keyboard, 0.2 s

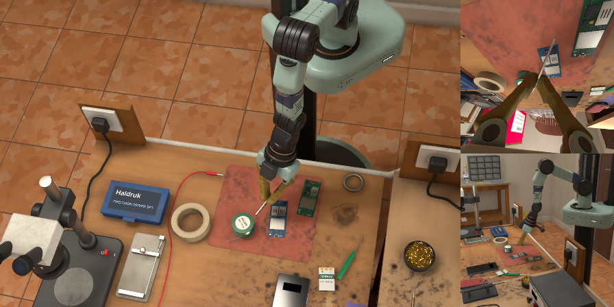R -51 1335 687, -25 92 -31, 78 0 -62, 1. Camera 1403, -9 85 51, 99 10 0

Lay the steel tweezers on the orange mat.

> a33 f11 w17 k1 e6 j1 x1
